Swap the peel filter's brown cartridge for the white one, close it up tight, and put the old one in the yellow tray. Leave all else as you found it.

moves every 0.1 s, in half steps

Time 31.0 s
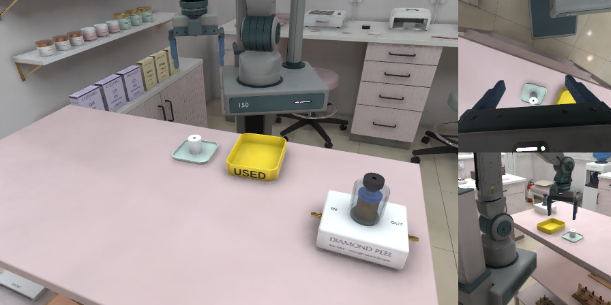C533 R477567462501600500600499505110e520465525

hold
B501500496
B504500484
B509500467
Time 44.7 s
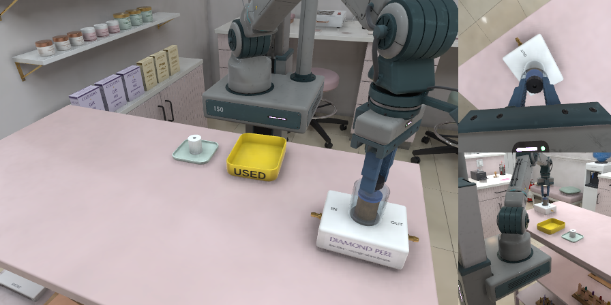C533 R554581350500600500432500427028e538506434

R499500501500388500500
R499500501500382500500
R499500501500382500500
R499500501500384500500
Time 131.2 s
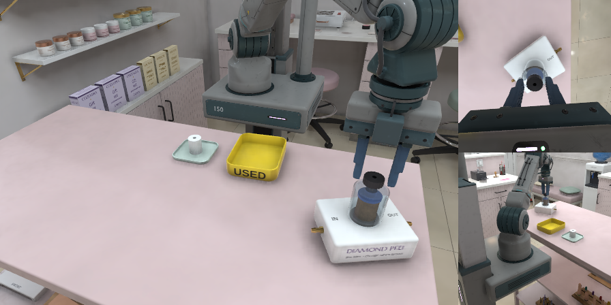C533 R554578349500600500585500447039e527506431

R499500499500616500500
R501500499500616500500
R500500500500616500500
R500500500500616500500
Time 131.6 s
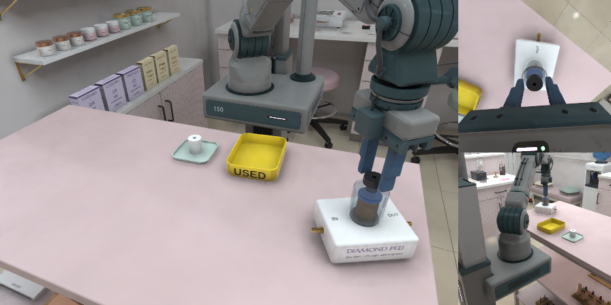C533 R554578349500600500518500402039e532506432

R499500499500616500500
R499500499499616501500
R500502500499616501500
R500502500500616500500
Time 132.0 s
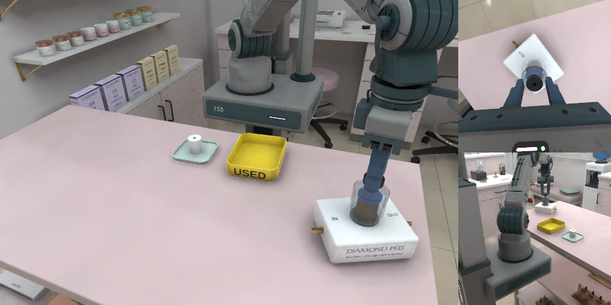C533 R554578349500600500440500420039e536506433

R499500499500592500500
R500500497500548500500
hold
hold
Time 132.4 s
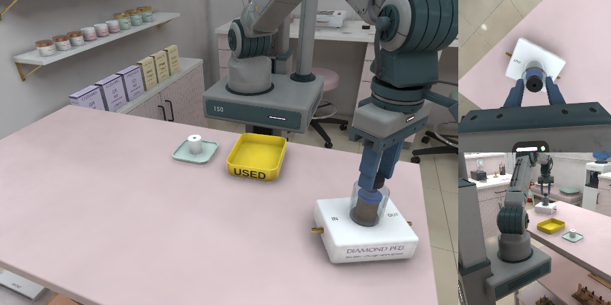C533 R554578349500600500418500443039e538507433

hold
R500502503
R498506504
R498506504
R499506501
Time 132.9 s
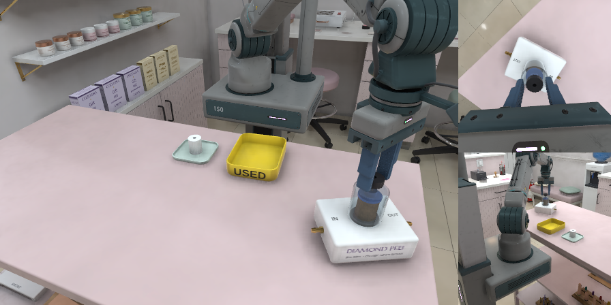C533 R554579349500600500418500442039e538507434

hold
hold
R500500500500500500461
hold
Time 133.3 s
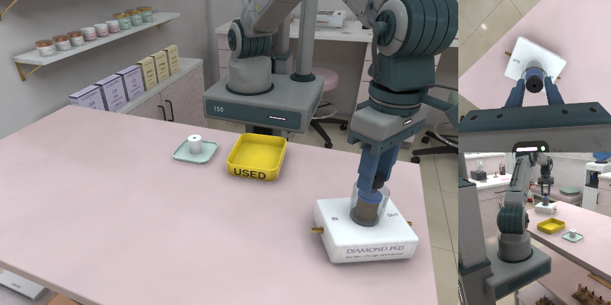C533 R554580349500600500418500442029e538507434

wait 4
R500498500
R500492500
R500488500
R500500500
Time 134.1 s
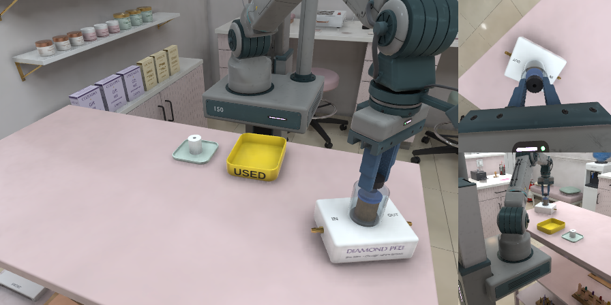C533 R554580349500600500418500442029e538507434

hold
hold
hold
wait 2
R500500500500474500500
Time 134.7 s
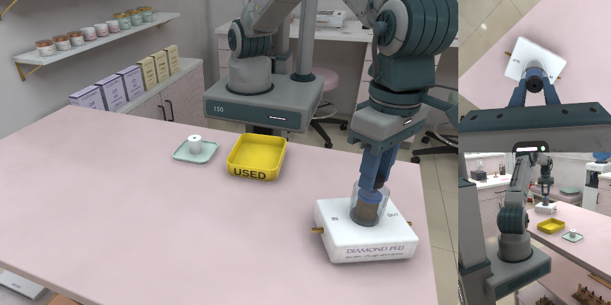C533 R554580349500600500418500442029e538507434

R500500500500448500500
R500500500500500500500
hold
hold
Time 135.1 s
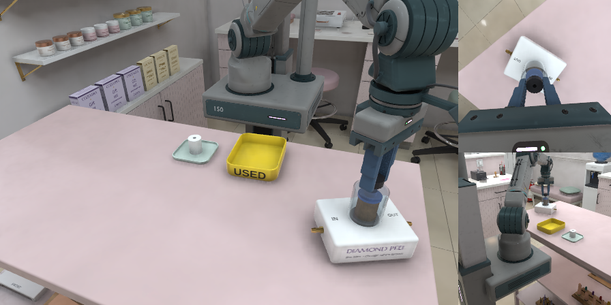C533 R554580349500600500422500438029e538507434

hold
hold
R499500501500502500500
R499500501500516500500
R499500501500530500500
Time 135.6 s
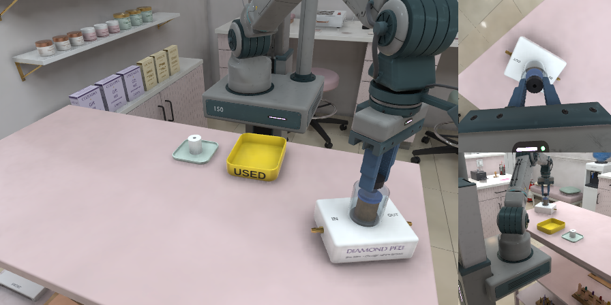C533 R554580349500600500419500441029e538507434

R499500501500538500500
R499500501500540500500
R500500500500540500500
R500500500500536500500
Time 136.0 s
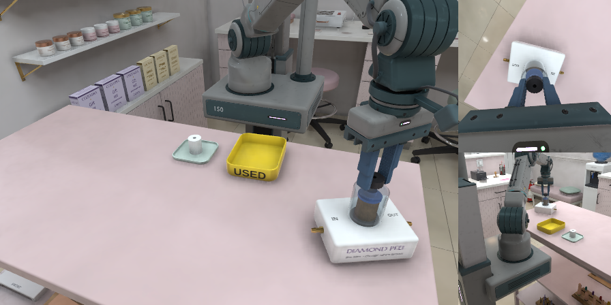C533 R554580349500600500406500466029e540507434

R500500500500524500500
hold
hold
hold
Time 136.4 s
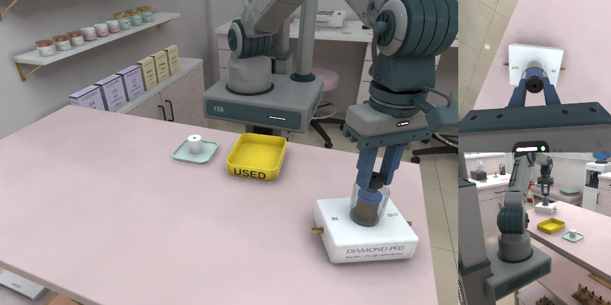C533 R554580349500600500403500476029e541507434

R499500501500484500500
R499500501500468500500
R499498501500460500500
R499498501500460500500
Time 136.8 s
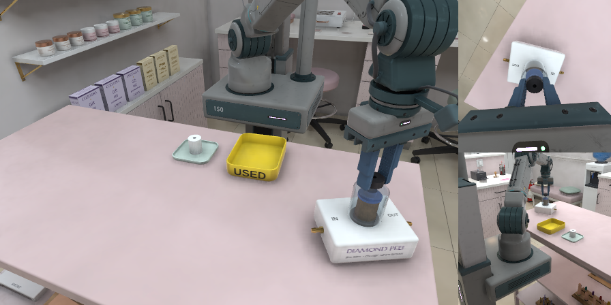C533 R554580349500600500409500459029e540507434

R499498501500462500500
R499498501500462500500
R499498501500460500500
R499498501500460500500
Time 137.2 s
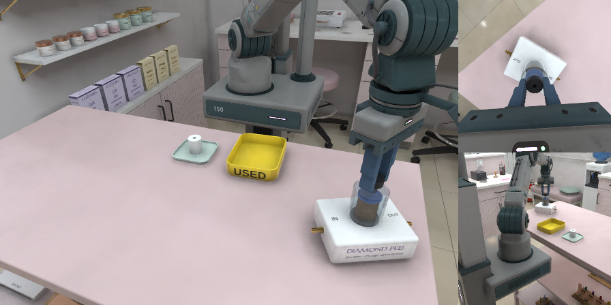C533 R554580349500600500424500435029e538507434

R499498501500462500500
R499498501500462500500
R500498500500460500500
R500498500500460500500
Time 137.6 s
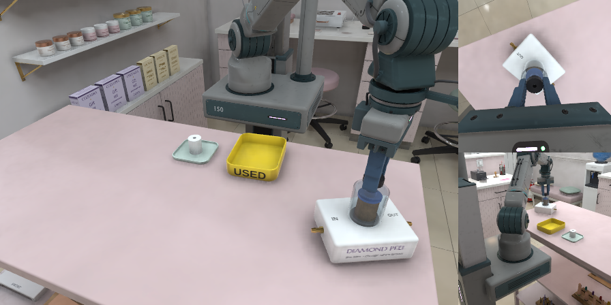C533 R554579349500600500445500417029e537506434

R500498500500462500500
R500500500500462500500
R500500500500462500500
R500500500500464500500
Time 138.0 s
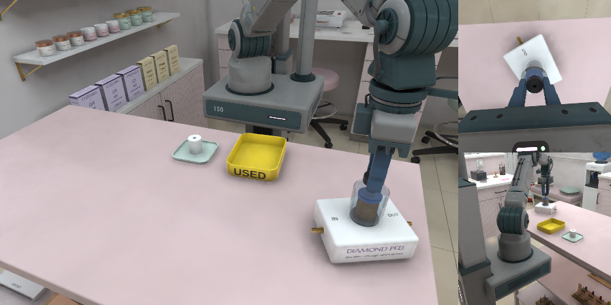C533 R554579349500600500470500405029e535506433

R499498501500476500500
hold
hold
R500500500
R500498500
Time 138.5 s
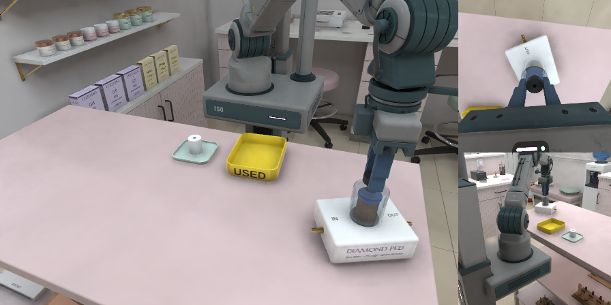C533 R554579349500600500480500402029e535506433

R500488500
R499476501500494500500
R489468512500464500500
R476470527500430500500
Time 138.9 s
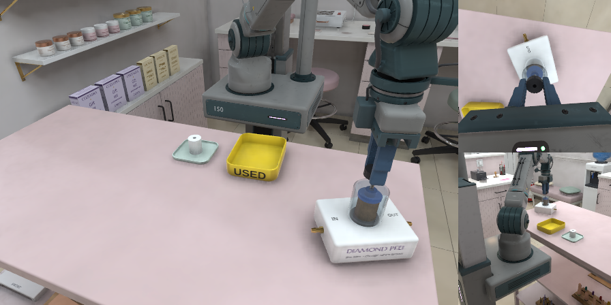C533 R553575350500600500490500401029e534504434

R458486549501408499500
R447506567503398500500
R442532571500396500500
R445550568500396500500
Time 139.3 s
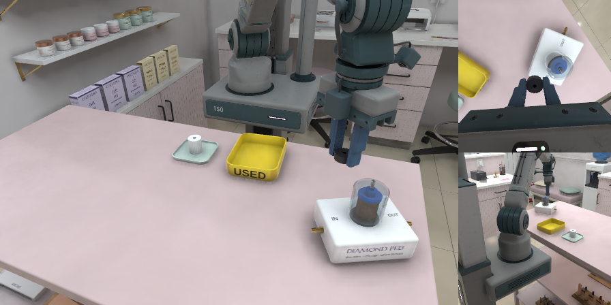C533 R543576362500600500555500417029e524492443

R453568558500396500500
R462578548501396501500
R473588535501396501500
R480594526500398500500
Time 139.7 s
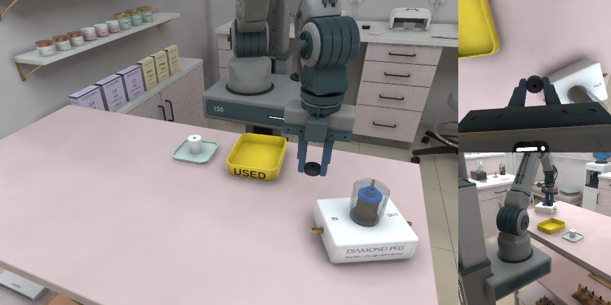C533 R535592372500600500597500476029e516490444

R488590516500414500500
R492578510500434500500
R497554503500462500500
R500532500
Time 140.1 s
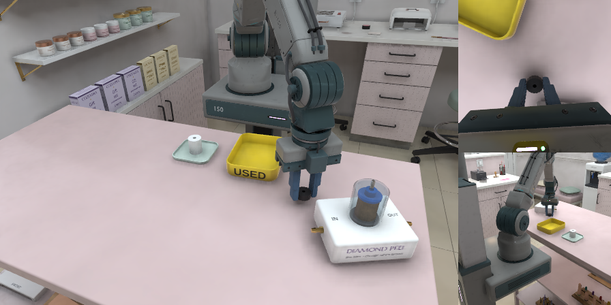C533 R533608374500600500597500524029e511495439

R500514500
hold
hold
hold
R499498501500500500515
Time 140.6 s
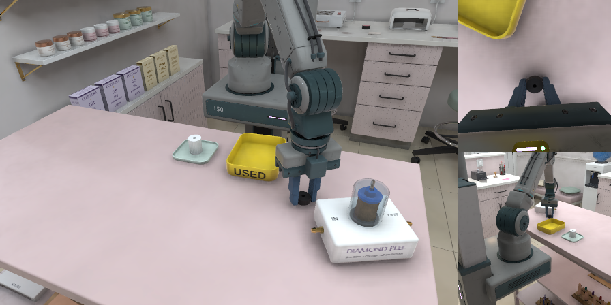C533 R533610374500600500597500525029e511496438

hold
hold
R500500500
R500486500500500500503
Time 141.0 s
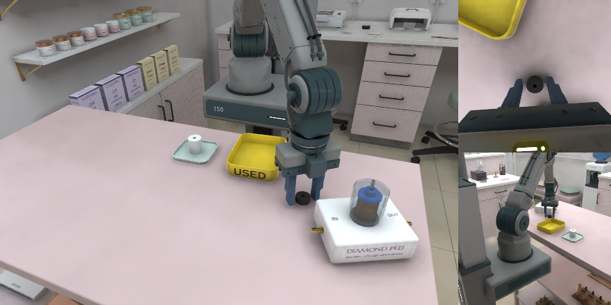C533 R533610374500600500597500525044e511496438

R500460500
R503430495500500500511
R511410488
R518402475500500500512
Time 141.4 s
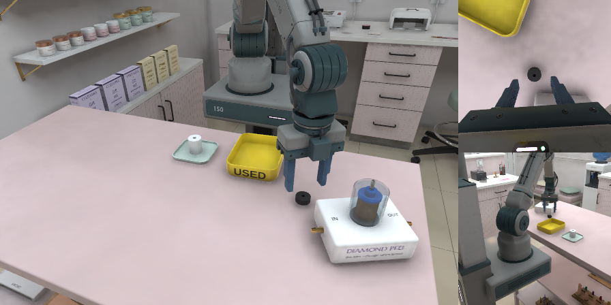C533 R534598373500600500597500525058e511491442

R527404465
R538416452500500500504
R549430440
R557446432
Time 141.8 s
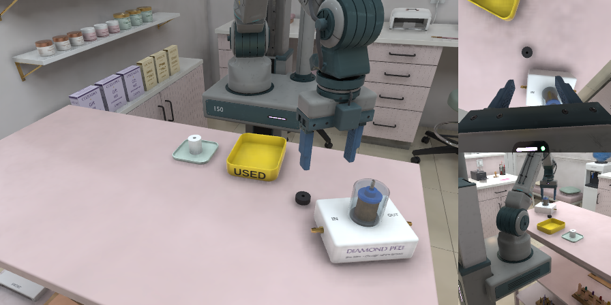C533 R541580364500600500597500525074e515492442

R561460427
R553482433
R540504448500502500500
R524516470
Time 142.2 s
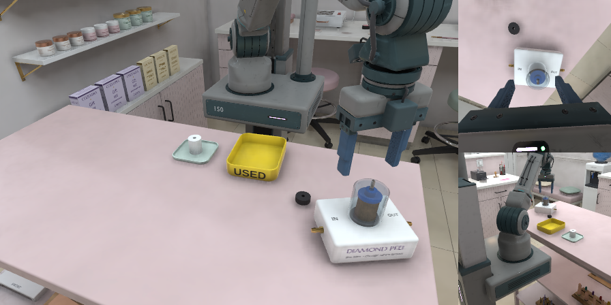C533 R552575351500600500597500525074e522504432

R511510488
hold
hold
hold
